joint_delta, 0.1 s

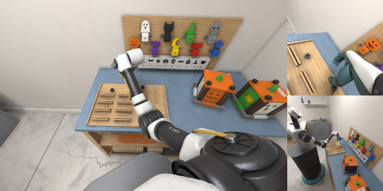R joints 40 0 84 -3 -85 3, 624 -234 135, 0 0 -100, 100 -6 0, 45, tips 14 17 125, 23 76 125, 7 77 126, -10 41 66, -21 39 60. Torso joints 346. Base. Head -29 49. Camera 78 -41 642, 55 -31 -77, -48 -88 2

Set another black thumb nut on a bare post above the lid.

R512484462548526419501t499501500i500501500m499501500r500500499l501500499 B500500500 E500499
